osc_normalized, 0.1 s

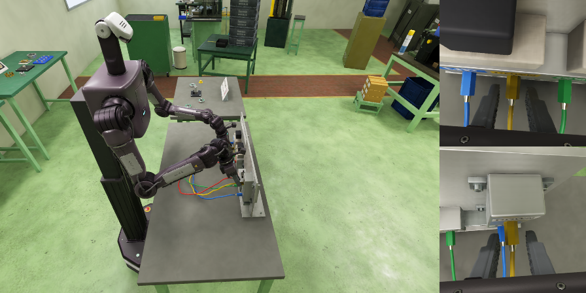R 566 -229 208, 43 -22 -87, 0 -97 24, 30. L 568 173 77, 43 0 -90, 0 -100 0, 30. Base. Camera 428 -965 1060, 5 76 -65, 100 -5 2

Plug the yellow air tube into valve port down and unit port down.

[-0.075, -0.020, 0.062, 0.003, -0.048, 0.001, 0.45, -0.082, 0.016, 0.073, 0.000, 0.000, 0.000, 0.45, 0.000, 0.000, 0.000]
